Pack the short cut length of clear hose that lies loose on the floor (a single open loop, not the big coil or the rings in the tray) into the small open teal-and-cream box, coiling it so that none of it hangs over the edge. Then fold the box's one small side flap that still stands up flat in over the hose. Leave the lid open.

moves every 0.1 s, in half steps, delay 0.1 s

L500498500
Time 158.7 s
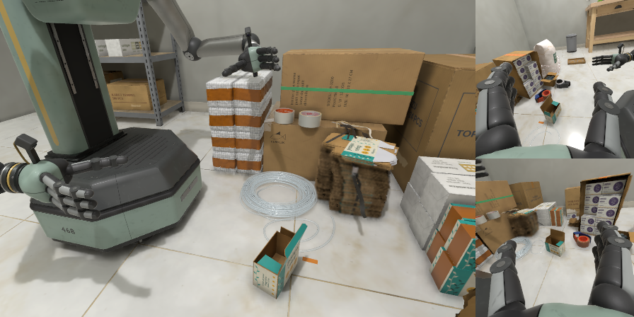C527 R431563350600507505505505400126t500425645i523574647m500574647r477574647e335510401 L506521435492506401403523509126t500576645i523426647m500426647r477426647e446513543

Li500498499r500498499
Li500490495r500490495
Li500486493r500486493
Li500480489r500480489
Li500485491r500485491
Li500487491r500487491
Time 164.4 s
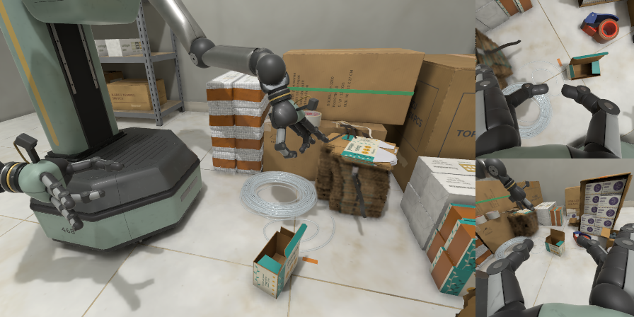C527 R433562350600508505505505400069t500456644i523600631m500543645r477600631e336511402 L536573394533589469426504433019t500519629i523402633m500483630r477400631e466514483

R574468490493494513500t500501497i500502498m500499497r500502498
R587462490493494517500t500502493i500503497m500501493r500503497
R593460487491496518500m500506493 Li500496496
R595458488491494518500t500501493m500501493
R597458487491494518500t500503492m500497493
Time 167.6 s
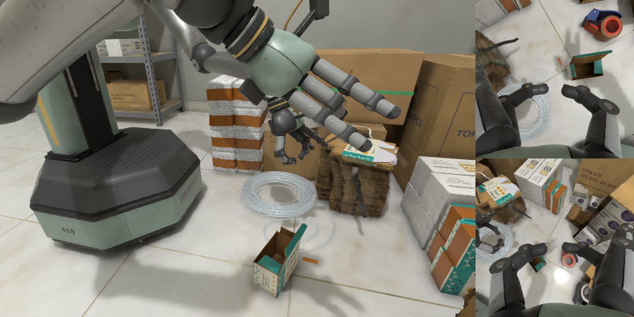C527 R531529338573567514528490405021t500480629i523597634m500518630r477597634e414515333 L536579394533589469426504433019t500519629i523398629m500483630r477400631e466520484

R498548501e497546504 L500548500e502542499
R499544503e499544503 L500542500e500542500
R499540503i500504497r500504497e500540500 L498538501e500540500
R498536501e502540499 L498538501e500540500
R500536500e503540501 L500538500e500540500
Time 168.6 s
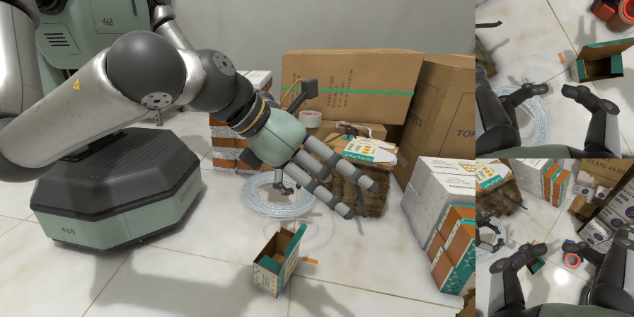C527 R531555338573567515528490405021t500480629i523601631m500518630r477601631e413541334 L536605394533589469426504433019t500519629i523398629m500483630r477400631e466545483

R498538501i500501499r500501499e502542499 L500540500e500542500
R498538501e500542500 L500538500e500542500
R498538501e501542502 L500538500e500542500
R500540500e501542502 L500540500e500540500
R500538500e500540500 L500538500e500540500
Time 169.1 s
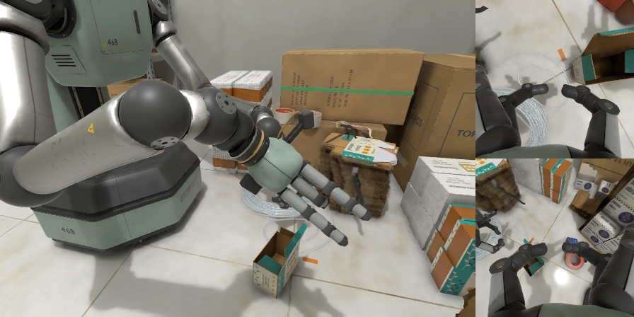C527 R531566338573567514528490405021t500480629i523602629m500518630r477602629e413553334 L536616394533589469426504433019t500519629i523398629m500483630r477400631e466557483

R499538503e502540499 L498538501e500542500
R499538503e502542499 L498538501e500542500
R500540500e501542502 L501542502e500542500
R500540500e501542502 L501540502e500540500
R500532500e504538498 L500532500e500540500
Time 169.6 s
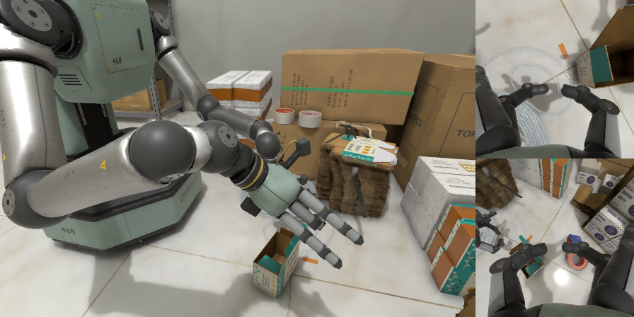C527 R531577338573567514528490405021t500480629i523602629m500518630r477602629e413562333 L536627394533589469426504433019t500519629i523398629m500483630r477400631e466566483

R498522501e505532497 L500522500e500538500
R498510501e505520497 L500512500e500524500
R500502500
L500500500
hold
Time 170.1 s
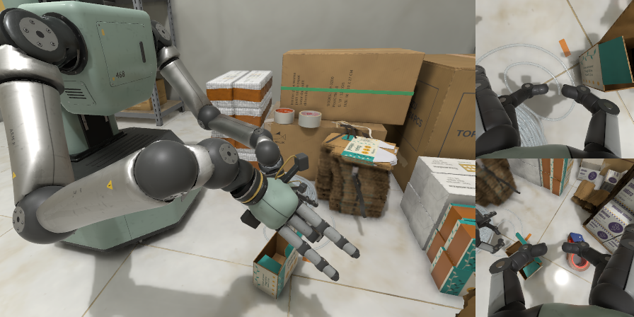C527 R531582337573567514528490405021t500480629i523602629m500518630r477602629e414569333 L536632394533589469426504433019t500519629i523398629m500483630r477400631e466574483

hold
hold
L500508500500502500500
L498520501
L496534500502502499500
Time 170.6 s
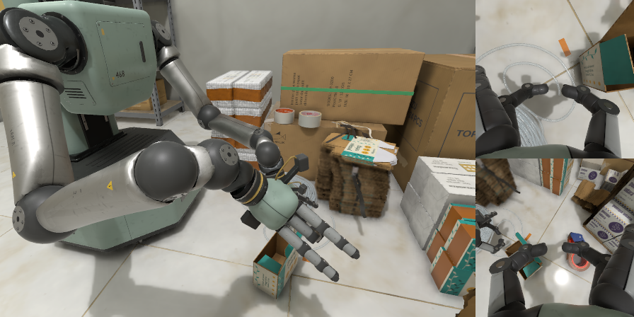C527 R531582338573567515528490405021t500480629i523602629m500518630r477602629e414569333 L536635394532589469425504434019t500519629i523398629m500483630r477400631e466573483

L495544498504504498500
L496546497504506500500
L497544499504504500500
L496540500
L496532500502502499500
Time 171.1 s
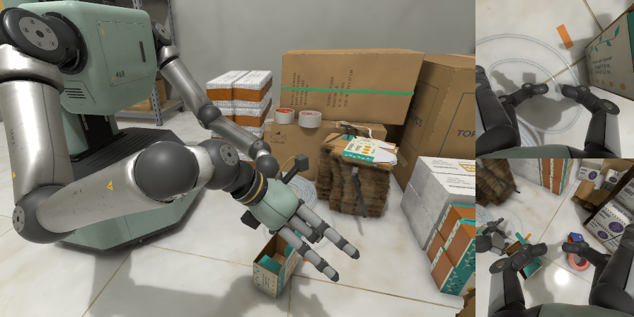C527 R531582338573567514528490405021t500480629i523602629m500518630r477602629e414569333 L535647394532590471423506436019t500519629i523398629m500483630r477400631e467573481

L497526499
L499520498
L500516500
L501510502r500498498
Lr500498498
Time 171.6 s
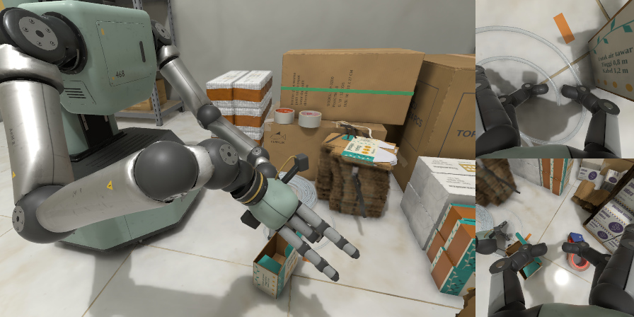C527 R531582338573567514528490405021t500480629i523602629m500518630r477602629e414569333 L535651393531590471422507437018t500519628i523398629m500483630r477399631e467572479

L500510504t500500501r500498498
hold
Lt500500502r500497497
Lt500499501m500501500r500498498
Lt500496501m500505500
Lr500499499
L502510504t500496501m500505500
Lt500496501m500505500
Lm500505500
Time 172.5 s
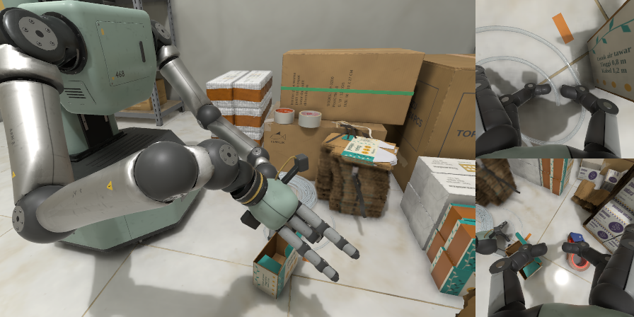C527 R531582338573567514528490405021t500480629i523602629m500518630r477602629e414569333 L535651393531590470422506437011t500517628i523398629m500488630r477398630e467572479

Lt500501501m500505500
Lm500505500
L501510506m500505500
Lm500505500
Lm500505500
Lt500499501m500501500
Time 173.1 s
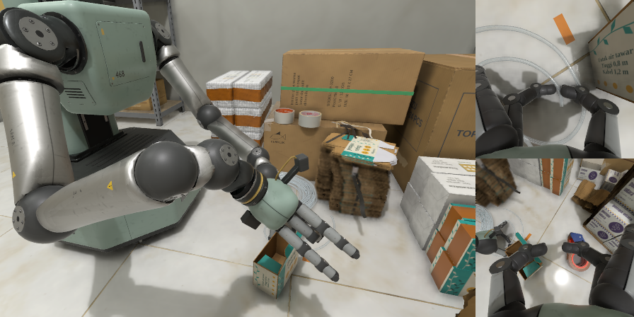C527 R531582338573567515528490405021t500480629i523602629m500518630r477602629e414569333 L535651393532590471423507437004t500517628i523398629m500496631r477399630e467572479

Lt500496500i500502502m500503498r500500499
Lt500495499i500506505m500504497r500504503
Lr500506505
Li500506505m500504498r500507506
Li500506505r500507506
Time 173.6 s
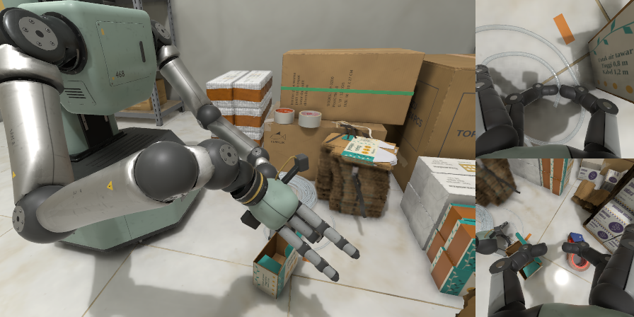C527 R531582338573567515528490405021t500480629i523602629m500518630r477602629e414569333 L535651393532590471423507437000t500516628i523402633m500498630r477400631e467572479

Li500506505r500508506
Lt500496500
Lt500495499i500502501m500505497
L497504504498502501500t500493498i500501500m500508495r500506505
L499496503500504500500t500492497i500501501m500510494e506496508
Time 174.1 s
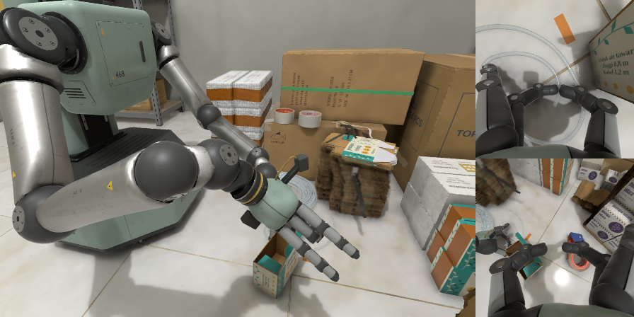C527 R531582338573567515528490405021t500480629i523602629m500518630r477602629e414569333 L535651393532590471423508437000t500516628i523409639m500498630r477401632e467572479

L499484503499504498500t500492497i500505503r500506505e507496510
L501470502501506497500i500507504m500511493r500508506e505500513
L500456500501508497500i500504503m500510494r500507505e503502514
L499446498500510496500t500495498i500504502m500507496e503500514
L499436498502510495500i500502501m500506496e505498513
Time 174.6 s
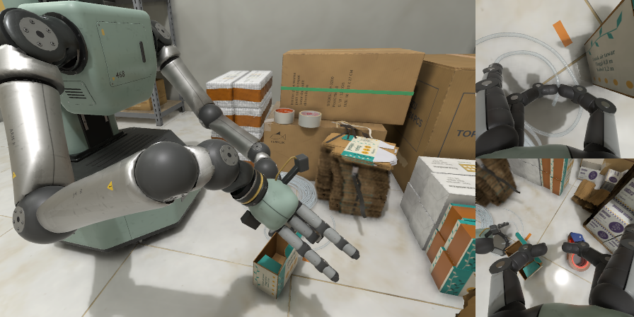C527 R531582338573567515528490405021t500480629i523602629m500518630r477602629e414569333 L535644393533590470419510442000t500514629i523414642m500498631r477410639e468572483

L501430497502508495500i500496498r500501500
L501422497502504495500m500507496r500499499
L501418497502500495500t500494497i500492495m500508495r500501500
L502412495500496496500m500509494r500504502
L499410494500492496500t500493496m500511493r500505503
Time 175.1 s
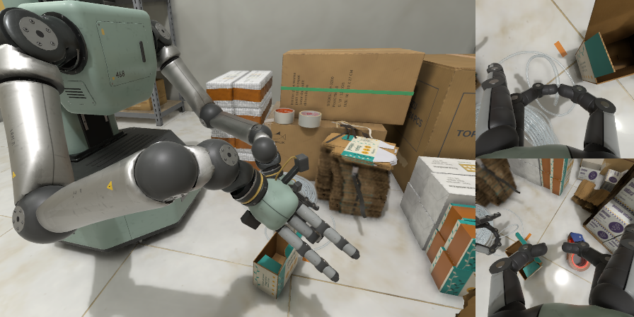C527 R531582338573567515528490405021t500480629i523602629m500518630r477602629e414569333 L535626393536588470418515445000t500514629i523413641m500497631r477411640e468572484

L498406492500488496500t500492496r500506503e498496474
L498402492499484494500t500492495m500513491r500505503
L500400491499482494500i500498499
L500400491500482496500r500503501
L500402491500482496500r500501500
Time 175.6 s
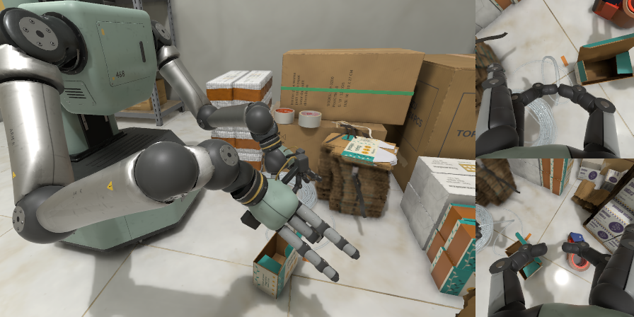C527 R531582338573567515528490405021t500480629i523602629m500518630r477602629e414569333 L535597391544586474427518434000t500514630i523413641m500498631r477419644e465571474

L500400491499482494500r500501500
L499400494499482494500r500502501
L498400496499484494500t500493496m500511493
L493402499496488493500t500492495m500512492
L489406506495492491500t500493496m500511493
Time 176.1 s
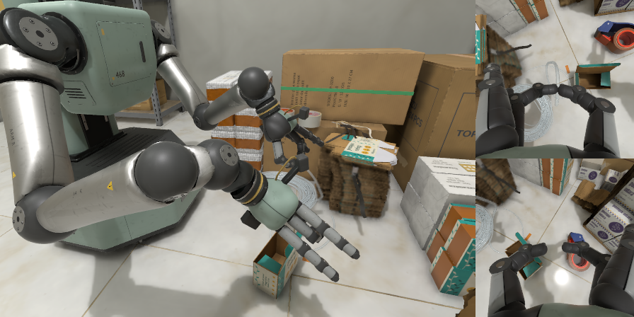C527 R531582338573567515528490405021t500480629i523602629m500518630r477602629e414569333 L535573389551583480438520424000t500514630i523412640m500498631r477421645e466567465

L485412515496496488500t500495497m500508495r500501500
L480414522494500485500m500507496e500498500
L475420529493506483500i500499499m500508495r500498499e496510514
L469424535493512483500e493516517
L467426540491516482500t500494497m500509495e490520519
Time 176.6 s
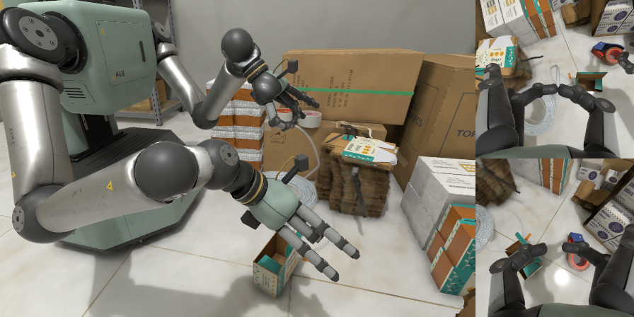C527 R531583338573567515528490405021t500480629i523602629m500518630r477602629e414569333 L530547395562575475441523423000t500514630i523412640m500497632r477422645e465567464

L463426542490516481500i500502501m500510494r500500499e488520520
L464426544491516480500t500493496i500504502m500511493r500501500e485516515
L464428544492516481500t500492496i500505503m500512492e484512508
L464428544491518482500t500491495i500505503m500513491e492510511
L465430541490518481500i500504502e495508507
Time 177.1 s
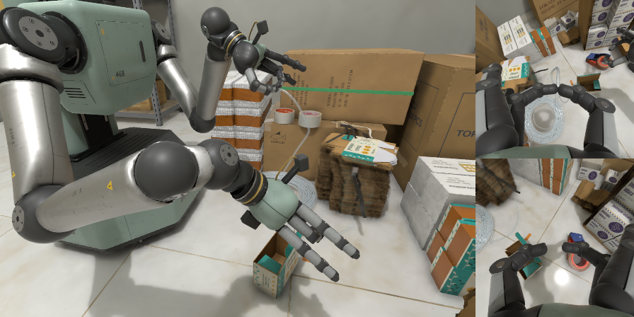C527 R531582338573567515528490405021t500480629i523602629m500518630r477602629e414569333 L520527406569560459434528430000t500514630i523415642m500498632r477422644e461571467

L469436539492514481500e497504504
L471442536493512483500e504498503
L477452528493510488500t500492495i500502501m500512492r500501501e506498503
L481462524494510489500t500494497i500503501m500509495e503496496
L486470516496506493500t500495497i500502501m500507495r500499500e502496495
